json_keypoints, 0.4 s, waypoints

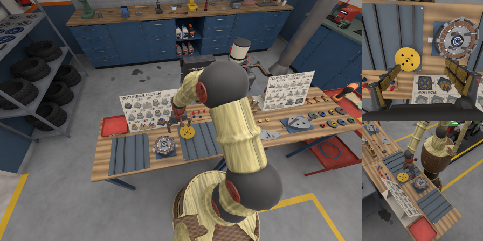R 511 98 128, 0 1 -100, -7 100 1, 123. Base. Camera 46 179 926, 55 -11 -83, -20 -98 0
{"arm": {"points": [510.9, 96.2, 247.8, 516.2, 26.1, 127.0, 506.0, 169.1, 128.7]}, "base": [0.0, 0.0, 0.000]}

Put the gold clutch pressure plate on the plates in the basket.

{"arm": {"points": [535.7, 28.4, 156.2, 545.1, -47.2, 36.3, 528.1, 103.8, 36.1]}}
